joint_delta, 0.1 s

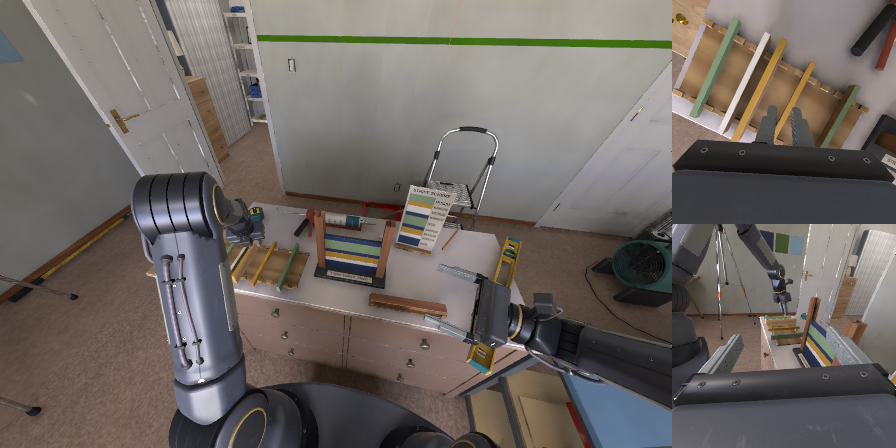R joints 22 6 -9 132 66 82 25, 338 -143 311, 29 95 -7, 94 -28 18, 110. L joints -8 34 -42 94 11 30 -11, 529 420 133, 33 13 -94, 39 -92 1, 19. Torso joints 520. Base. Camera 53 16 739, 72 15 -68, 20 -98 0

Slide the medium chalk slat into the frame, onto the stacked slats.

L686538641387526537296500 B500500500
